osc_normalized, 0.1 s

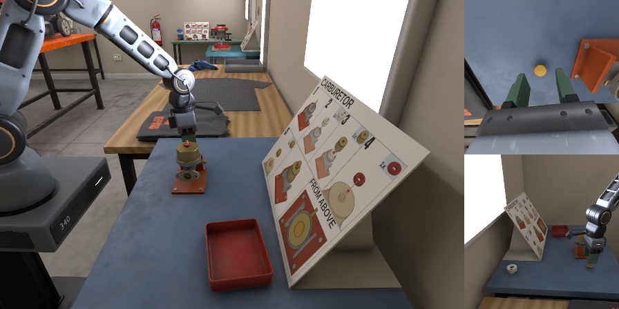R 431 228 56, 9 -2 -100, 24 -97 4, 48. Camera 591 -518 427, -3 87 -48, 100 4 0

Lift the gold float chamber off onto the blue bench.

[0.001, -0.005, 0.085, -0.018, -0.097, -0.015, -0.70]
